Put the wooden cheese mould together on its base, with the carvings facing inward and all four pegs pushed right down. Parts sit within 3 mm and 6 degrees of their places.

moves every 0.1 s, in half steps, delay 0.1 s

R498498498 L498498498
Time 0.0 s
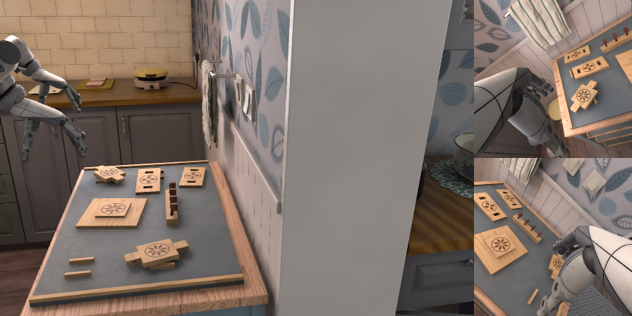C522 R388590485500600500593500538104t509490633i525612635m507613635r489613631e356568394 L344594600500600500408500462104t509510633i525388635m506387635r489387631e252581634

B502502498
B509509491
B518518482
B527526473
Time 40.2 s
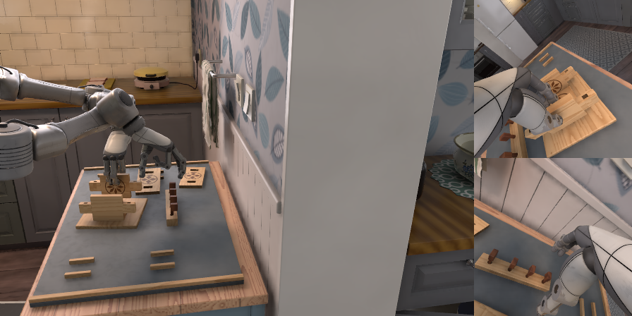C522 R443622532499600500600501500095t510496634i525607636m507606635r489543571e379574450 L404634547500600500498500600009t517461635i526436635m506436635r489453560e361596646

Lt500480493
Lt500480493
Lt500480493
Lt500480493
Lt500480492
R498498496e500496500 L498496496t500480492
Re500496500 Lt499480492
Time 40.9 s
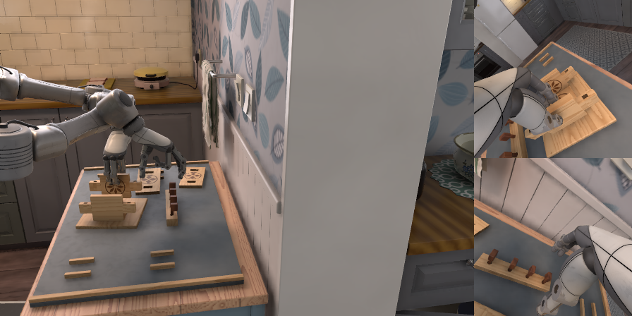C522 R443623532500600500600500500095t510496634i525607636m507606635r489543571e379575450 L404634547500600500497500600009t517461634i526436635m506436635r489453560e361596646

L498498498t499481493
Lt499481493
Lt499481493
Lt499481493
L498500500t499481493
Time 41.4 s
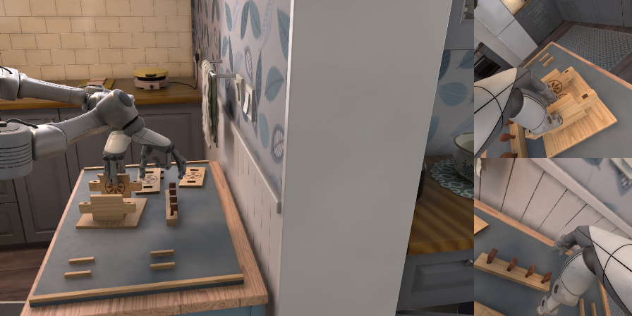C522 R443623531500600500600500500095t510496634i525607636m507606635r489543571e378574450 L404634546500600500497500600009t517461634i526436635m506436635r489453560e361596646

L498506500t499481493
L498512502t499481493
L500516502500498500500t499481493
L500516500t499481493
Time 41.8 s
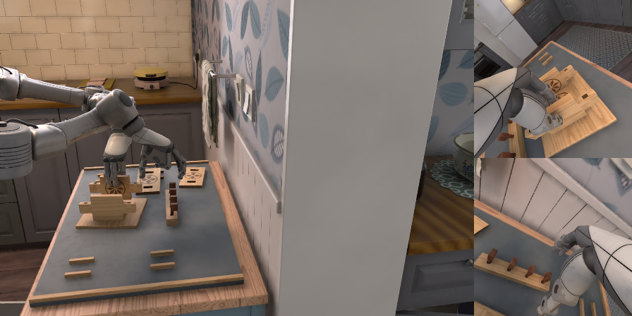C522 R443623531500600500600500500095t510496634i525607636m507606635r489543571e378574450 L404636547500600500497500600009t517461634i526436635m506436635r489453560e361596646

L498514498t499481493
L496510498t499481493
L496506498t499481493
L498502498t499481493
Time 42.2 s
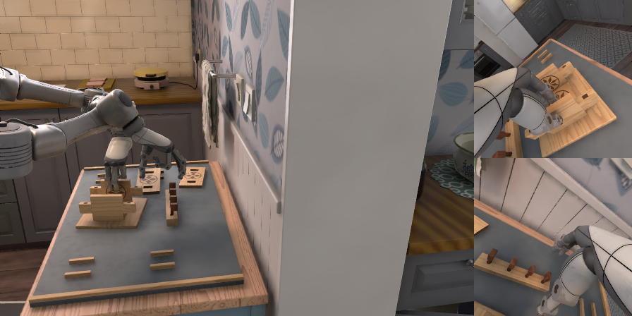C522 R443623531500600500600500500095t510496634i525607636m507606635r489543571e378574450 L404639547499600500497500600009t517461634i526436635m506436635r489453560e361598646

Lt499481493
L498500500t499481493
Lt499481493
Lt499481493
Lt499481493
Lt499485495i498507498m500507497
Lt500495498i499502499m500502499
Lt500501500i501500500m500499500
Li501499500
Lm500499500
Lt500501500i500499500m500499500
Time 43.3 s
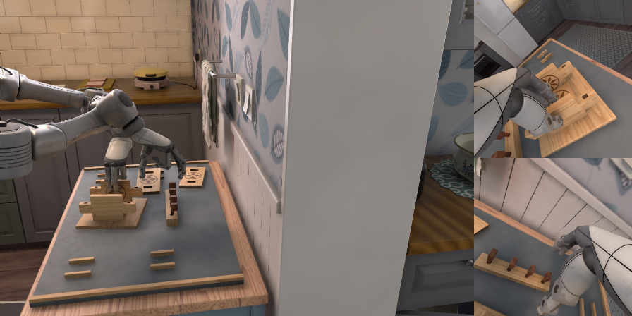C522 R443623531500600500600500500095t510496634i525607636m507606635r489543571e378574450 L404639546500600500497500600012t516463635i526435635m507434636r489453560e360599646

Lt500502500i500497500m500497500
Lt499504500i500496500m500496500
Lm500498500r500501501
Lt500503500i499499500r500502505
Li499501500r500501506
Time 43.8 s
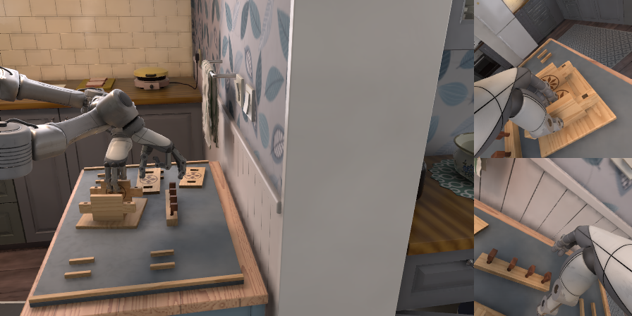C522 R443623531500600500600500500095t510496634i525607636m507606635r489543571e378574450 L404640546500600500497500600020t516466635i526431635m507430636r489454561e360599646

Li500501500r500501506
L498496500t500502500i500499500m500499500r500501505
L498486500t499503500i500497500m500497500r500501504
L498472500t500501500i500499500m500499500
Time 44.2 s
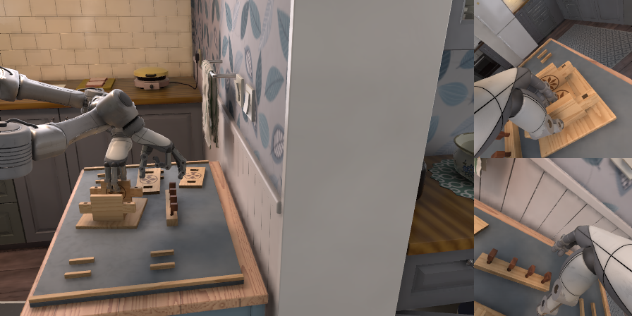C522 R443623531500600500600500500095t510496634i525607636m507606635r489543571e378574450 L404639546500600500497500600021t515468634i526431635m507431635r489456568e360599646

L498452502502494500500t499503500i500496500m500496500
L501436506504488502500t499504500i500495500m500496500
L510426521508476501500m500496500r500500501
L518426541510464503500
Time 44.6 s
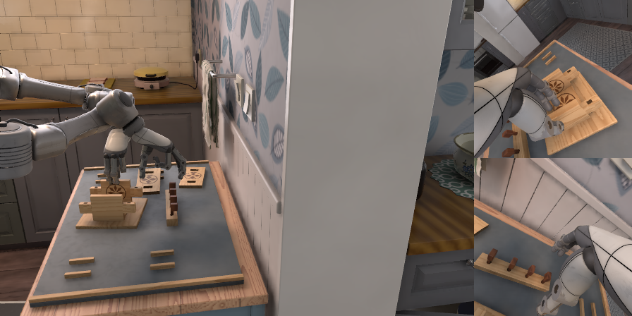C522 R443623531500600500600500500095t510496634i525607636m507606635r489543571e378574450 L404631547499600501492499600029t515472635i526426635m507426635r489456571e362594646

L530430563515452507500
R498498502 L536438579517444508500
R501502512 L542442588517440508500
R504508524 L543446592517440508500
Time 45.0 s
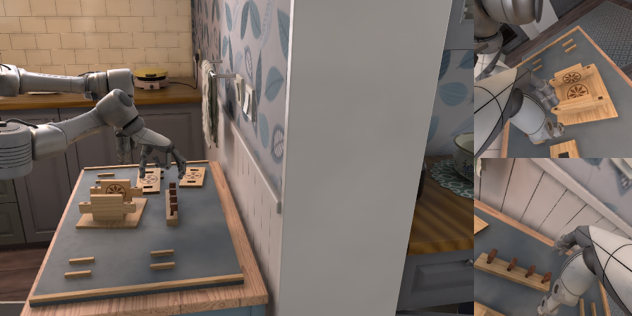C522 R443623531500600500600500500095t510496634i525607636m507606635r489543571e379574450 L410617559493599510462488592033t515474635i526424635m507424636r489456572e361582652

R510518547 L545446594517440510500
R514526569 L545446596517438512500
R520536588e519522593 L545446596513438513500
R523540600e516522607 L545446596511440515500
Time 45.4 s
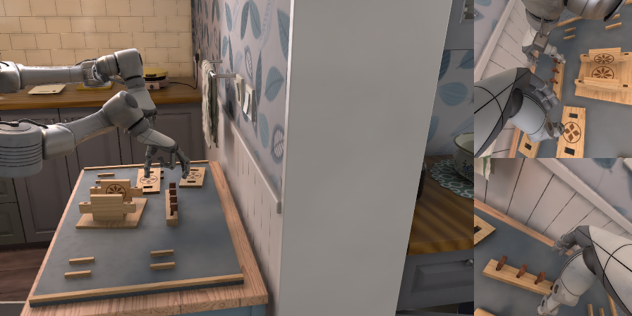C522 R446626540500600500600500500095t510496634i525607636m507606635r489543571e381576459 L419606579480597515428475565033t515474635i526424635m507424636r489456572e359571657

R526542606e511524617 L545446598510440517500e504448500
R526540606e501524620 L543446596510440517500
R524540604502500498500e494524625 L540450589507444515500
R524538602e484522630 L535456577507452513500
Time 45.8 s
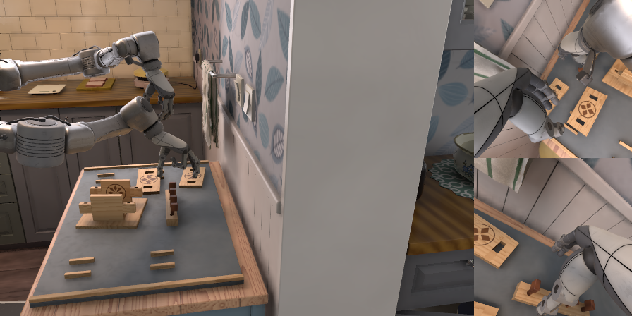C522 R451635562499600499600501500095t510496634i525607636m507606635r489543571e383581482 L428595600463592508411462527033t515474635i526424635m507424636r489456572e358561658

R523536594e476520631 L526466558507464511500
R520532581 L515476537505476508500
R511522557 L508488517502486504500
R508512537 L502494504
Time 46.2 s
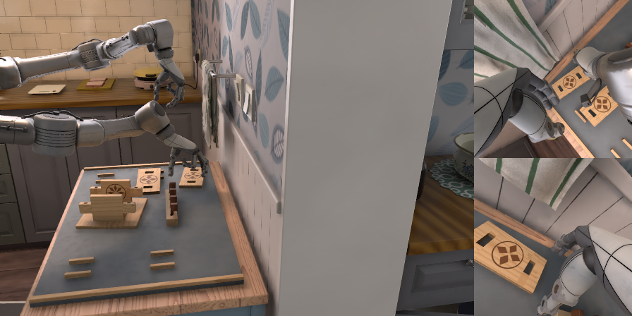C522 R456644582499600500600501500095t510496634i525607636m507606635r489543571e379584508 L433587613454589499411454500033t515474635i526424635m507424636r489456572e359555656

R503504516 L498498498
R500502504 L498498496
R498500498 L498498496502500500500
L498498496
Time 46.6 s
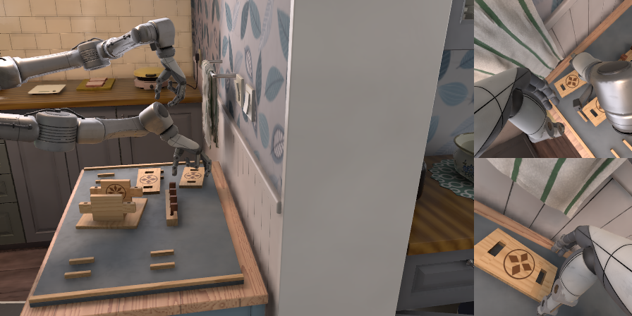C522 R458645587500600500600500500095t510496634i525607636m507606635r489543571e376585516 L434587614453588498412453498033t515474635i526424635m507424636r489456572e360554656

hold
hold
R496496496
hold
L498498496
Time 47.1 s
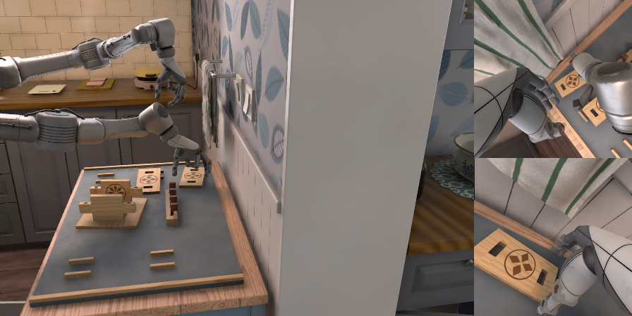C522 R458646588500600500600500500095t510496634i525607636m507606635r489543571e376585517 L434587614453588499412453497033t515474635i526424635m507424636r489456572e360554655

hold
hold
L496498496
hold
R496498496
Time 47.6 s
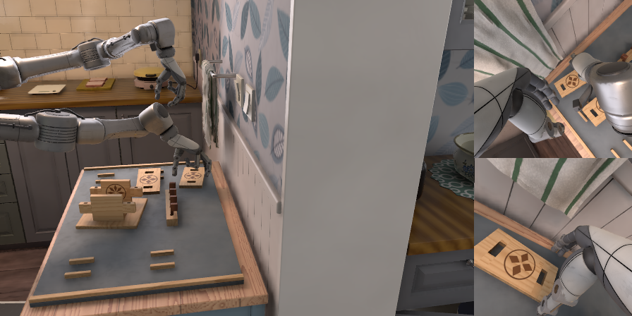C522 R458646587500600500600500500095t510496634i525607636m507606635r489543571e376585517 L434587613453588499412453497033t515474635i526424635m507424636r489456572e360554655

R496504496
R498512496t500501500i500499500m500498500
R498524496t501504500i500495500m500495500
R496532498e488512521
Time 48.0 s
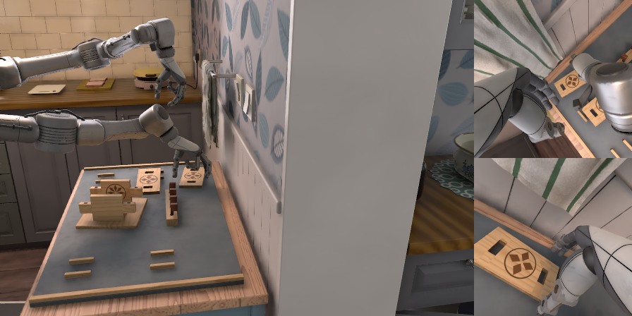C522 R458648587500600500600500500093t510496634i525606636m507605635r489543571e375586517 L434587613453588499412453497033t515474635i526424635m507424636r489456572e360554655

R496530496t501503500i500496500m500495500e492504521
R496520496t501504500i500496500m500495500
R496510496i500496500m500495500
R496506496t501504500i500496500m500495500
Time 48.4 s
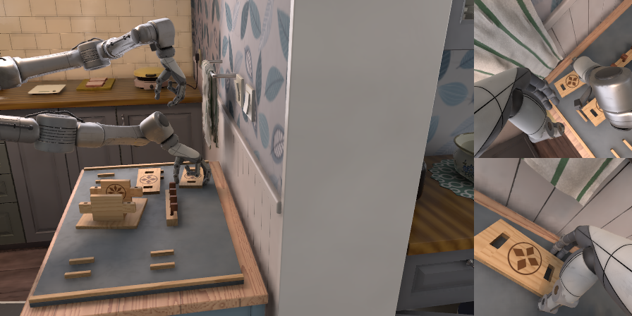C522 R458654587500600500600500500081t511502634i525599636m507598635r489543571e374587519 L434587613453588499412453497033t515474635i526424635m507424636r489456572e360554655

Rt501504500i500496500m500495500
Rt500499500i500496500m499500500
Rt500506500i500498500m500497500
Rt501520500i500492500m500491499r500501497
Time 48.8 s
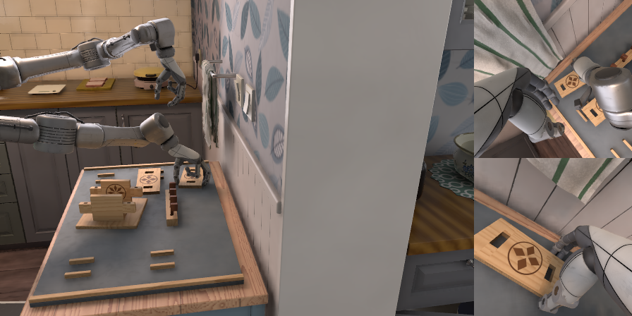C522 R458654587500600500600500500078t511502634i525596635m507596635r489543571e374588519 L434587613453588499412453497033t515474635i526424635m507424636r489456572e360554655

R496494496t502533498i499486500m500485498r500500497
R495488494t502535497i499484500m499483498r500500497
R491474491500500496500t502535496i499482499m499481497r500500497
R484460483499500490500t502535496r500500497 L498496496
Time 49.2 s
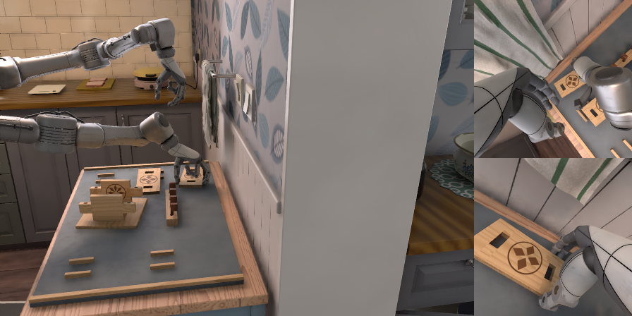C522 R458653587500600500600500500074t511505634i526596636m507596635r489543568e374588519 L434587613453588499412453497033t515474635i526424635m507424636r489456572e360555655

R473442466500500480500t502535495r500500497 L497496484
R459430452501500470500t502535495r500501497 L497498470
R448424437500498460500t502535495r500501497 L499498444
R439424429500498454500t502535496r500501497 L501498420
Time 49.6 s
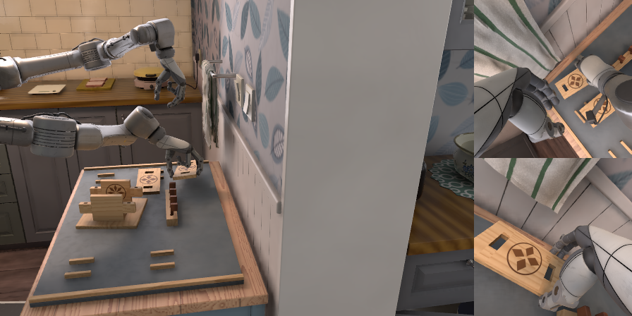C522 R452641580518598500598482500074t511505634i526595635m507595635r489544564e380584501 L434587610453588499412453497033t515474635i526424635m507424636r489456572e361555654

R437424426501498450500t502535496r500501498 L500498398
R437426426501498450500t502535496r500501498 L502498387
R437426426501498450500t502536496i498483499r500502499 L503498381
R439428425499500450500t502536496 L503498381
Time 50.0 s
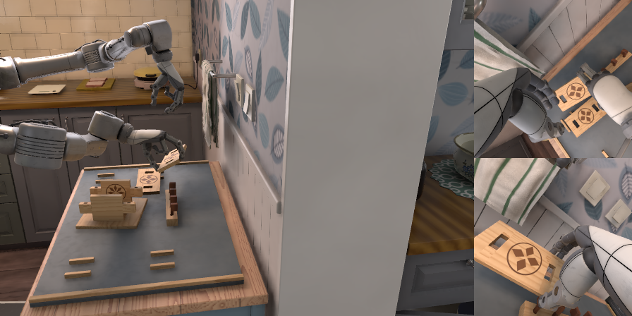C522 R441625565552585501585448501074t511505634i526595635m507595635r489546561e383582479 L435587589453588499412453497033t515474635i526424635m507424636r489456572e367555644

R441428427499500450500t502536495e494488438 L501496385e531492419
R441430429499500450500t502535495e493486444 L500498394
R448438437500500456500t502535496e493486450 L500498414
R457448446501500464500t502535496e494486460 L500498434
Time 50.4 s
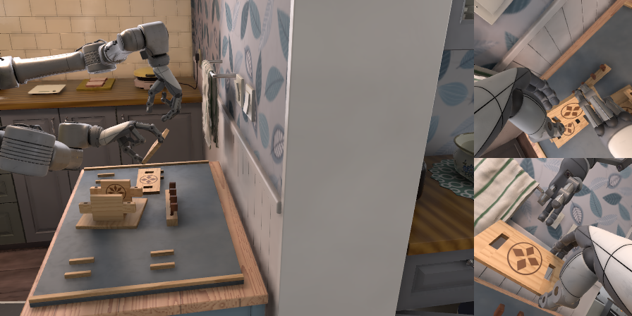C522 R430610551579562502562421501074t511505634i525595635m507595635r489547560e382580465 L436587566453588499412453497033t515474635i526424635m507424636r489456572e374553628

R470462463500500474500t502535496 L498500462
R482474478500500482500t502536496 L498498482
R491488491t502536496 L497498494
R494496499500500496500t502536495
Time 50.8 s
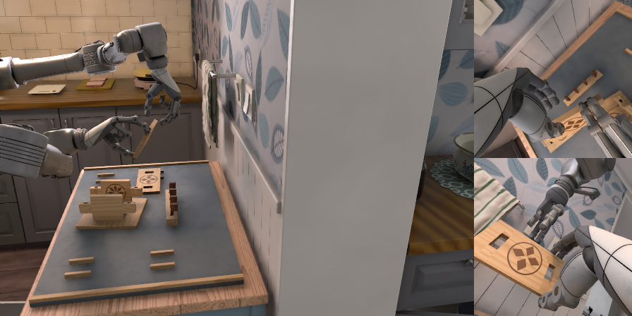C522 R426602543588548503548412501074t511505634i525595635m507595635r489547560e381578458 L436587558453588499412453497033t515474635i526424635m507424636r489456572e376553620

Rt501536495
R498498500t501536496
Rt501535496
Rt501536495
Rt501536495m500483497
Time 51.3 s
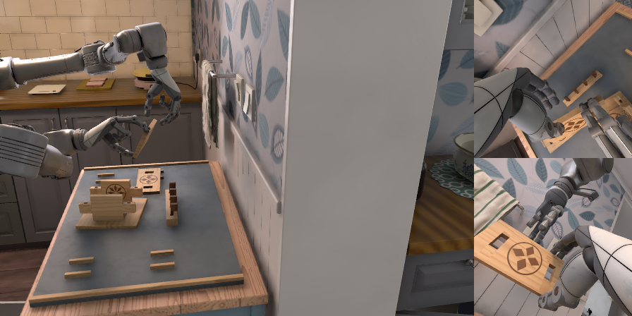C522 R425602543588547503547412501074t511505634i525595635m507595635r489547560e381578458 L436587558453588499412453497033t515474635i526424635m507424636r489456572e376553620

Rt501536495
Rt501536495 L496498502
Rt501535495 L496498504
Rt501535496
Rt501535496
Rt501536496
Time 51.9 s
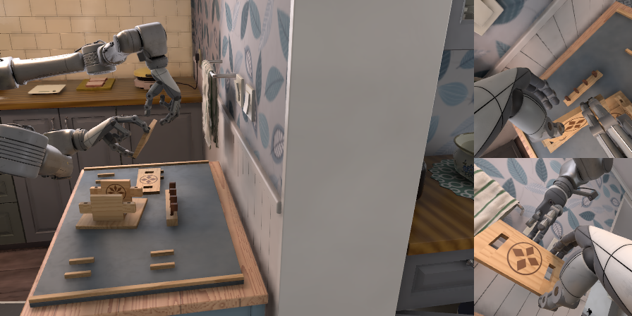C522 R425602543588547503547412502074t511505634i526595635m508595635r489547560e381578458 L436587559453588499412453497033t515474635i526424635m507424636r489456572e376553620

Rt501536496
Rt501536496 L496502498
Rt501536496 L494508499498502500500
Rt501536496 L488518499
Rt501536496 L482528500498504500500
Rt501536496 L478536498498504500500t501494500i500503500m500504500
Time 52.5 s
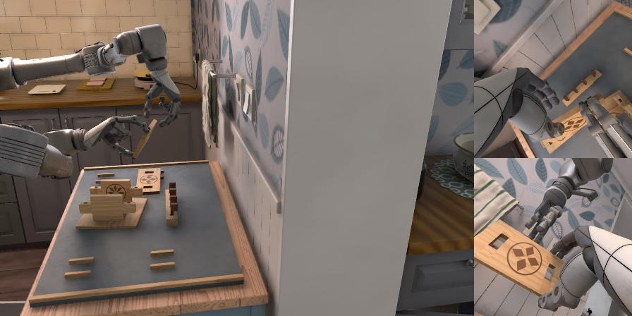C522 R425602543588547503547412501074t511505634i526595635m508595635r489547560e381578458 L435589558453588499412453498033t515474635i526424635m507424636r489456572e376554621

Rt501536496 L478538498t501493500i500504500m500505500
Rt501536496 L480532500t501493500i500504500m500505500
Rt501536496 L486522501t501495500i500504500m500506500
Rt501536496 L490512501t501495500i500504500m500506500
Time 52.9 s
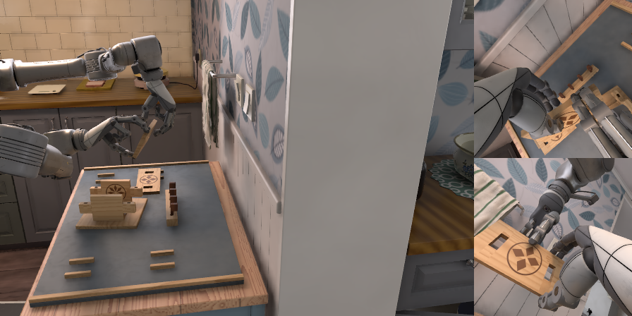C522 R425602543588547503547412502074t511505634i526595635m508595635r489547560e381578458 L431597558453588499412453500022t516467635i526428635m507429636r489456572e375560625

Rt501536496 L494506499t501495500i500504500m500506500
Rt501536496 Lt501495500i500504500m500506500
Rt501536496 Lt500497500i500505500m500506500
Rt501536496m499483498 Lt500500499i500505500m500501499
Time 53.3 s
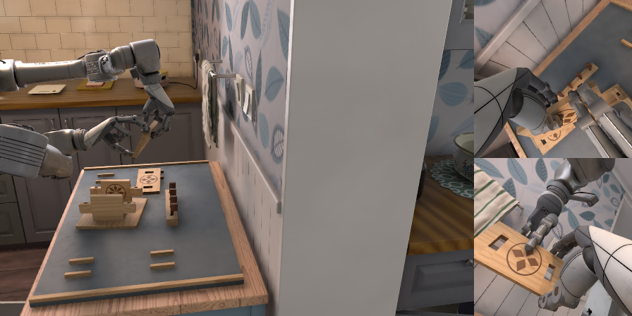C522 R425602543588547503547412502074t511504634i526595635m508595635r489547560e381578458 L431599558453588499412453500012t516462635i526433635m507436636r489456572e375561626

Rt501536496 L496498500t500500499i500505500
Rt501536496 Li500505500
Rt501536496 Lt500497500i500501500m500501500
Rt501536496 Lt501489497i499503498m500504498r500500498
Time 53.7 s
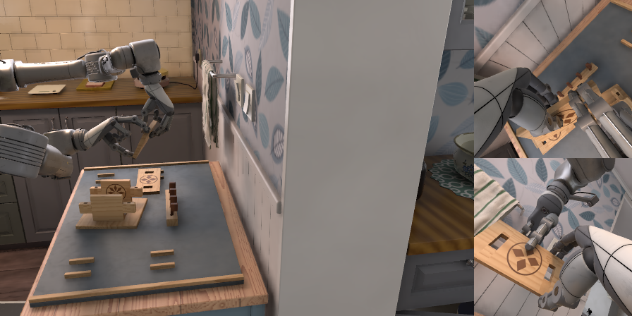C522 R425602543588547503547412502074t511504634i525595635m507595635r489547560e381578458 L431599558453588499412453500010t516464635i526438636m507437635r489456572e375561626

Rt501536495 Lt502482494i498506497m499508497r500500497
Rt501536495 Lt502479492i498509496m499510496r500500497
Rt500518500i499492500m500491499 Lt502481493r500500497
R496500500t500499500i500499500m500499500 L498500500t502481493i498509497r500500497
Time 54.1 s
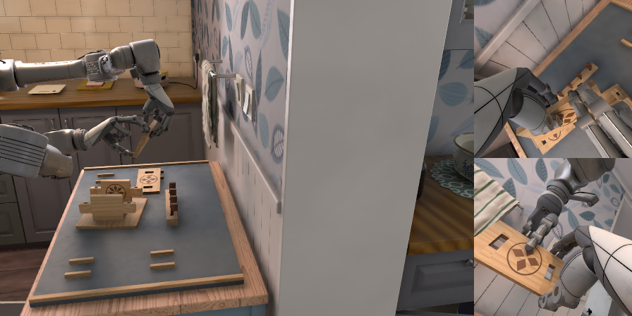C522 R426602543588547503547412502074t511505634i525595635m507595635r489547560e381578458 L430599558453588499412453500007t517461634i525438635m506438635r489456569e375561626

R496502500i500501500m500501500 L498502500t502481493r500500497
Lt502481493r500500497
Rt500501500i500501500m500501500 Lt501481493r500499497
Rt500499500i500501500m500501500 Lt501481493r500499497
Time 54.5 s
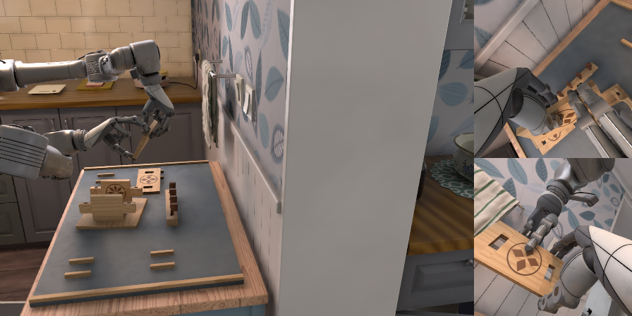C522 R425603543588547503547412501078t511502634i526596635m507596635r489547560e381578458 L431599558453588499412453500007t517461634i525438635m506438635r489456565e375561626

R494496499t499496500i500505500m500505500 Lt501481493r500499497
R488492499t499493500i500508500m500508500r500498505 Lt501481493r500499498
R478488496t499494500i500508500m500508500r500497507 Lt501481493i499510496
R469484493500500504500t500497500r500497507 Lt501481493r500499499
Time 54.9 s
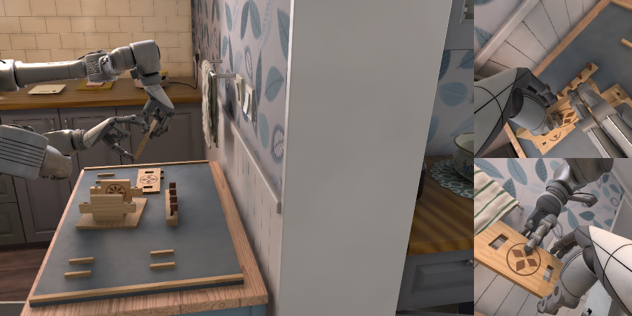C522 R424602543588547503547412501088t510498634i526602635m507602635r489546562e381578458 L431599558453588499412453500007t517461634i525438635m506438635r489455561e375561626

R468488477499498514500r500499505e493484471 Lt501481493
R476496456500496526500t500501500r500500504e485474443 L496494500t501481493
R490510433502494540500e469470408 L498496496500500498500t501481493i498509497
R506528413501492554500e451466380 L497502492500500496500t501481493
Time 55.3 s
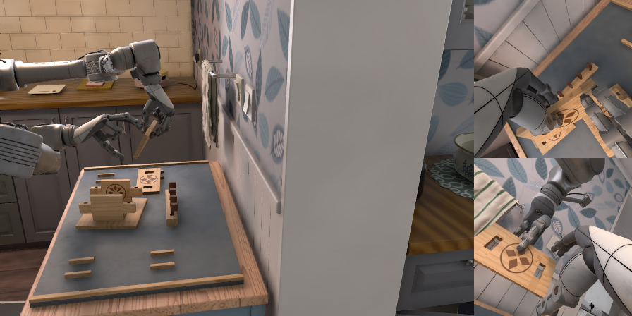C522 R419601539583555504555417502095t510495633i526606635m507606635r489543570e379575452 L431599558453588499412453500007t517461634i526438635m506438635r489454560e375561626

R517538400500490562500e433448366 L496518480501500490500t501481493
R522544393500490564500e422438371 L497538468500500480500t500481493
R522544395500490564500e419432389 L496558452501498470500t500481493
R523546397500490566500e426432417 L497576442500498462500t500481493
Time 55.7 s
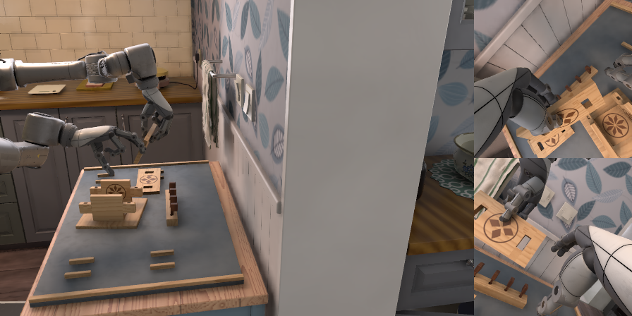C522 R421610519553584508584446507095t510496633i526606635m507606635r489544571e367566426 L431603554460592499408460500007t517461634i526438635m506438635r489454560e375563627

R523540405500490562500e440436441 L494584436500498458500t500481493
R520534416501492552500e459444468 L490590435500498460500t500481493
R514528438500494540500 L487592445501498466500t500481493i498510496
R508516461498496526500 L484586459500500474500t500481493
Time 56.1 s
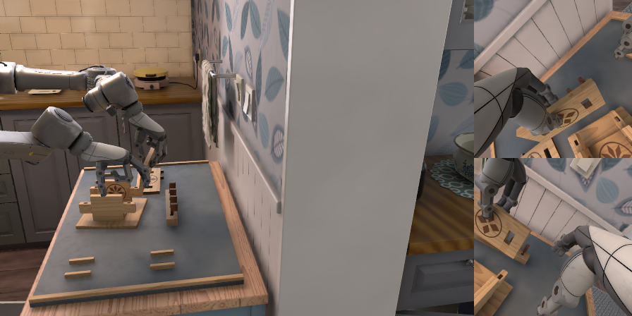C522 R424620500512599511598487513095t510495633i526606635m507606635r489544571e354553413 L431620541486599500401486498007t517461634i526438635m506438635r489454560e375575623

R504508480499498514500 L480572476500500482500t500481493
R499502492499500506500 L483552492t500481493
L488528499t500481493
L492512503t500481493e498504502
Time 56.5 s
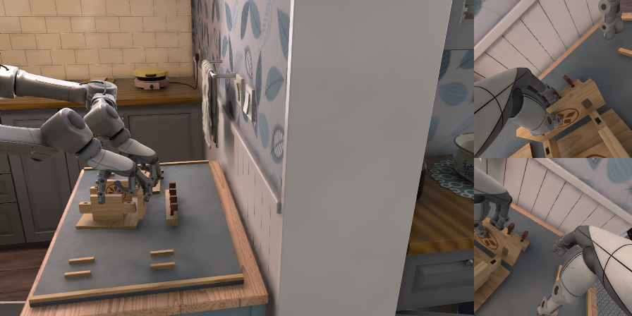C522 R425623494499599511599500515095t510496633i526606635m507606635r489544571e352549412 L429636535500600501400500498007t517461634i525438635m506438635r489454560e374587620

Lt500481493
Lt500481493
Lt500481493
R498498502 Lt499481493m500509495
Lt499481493
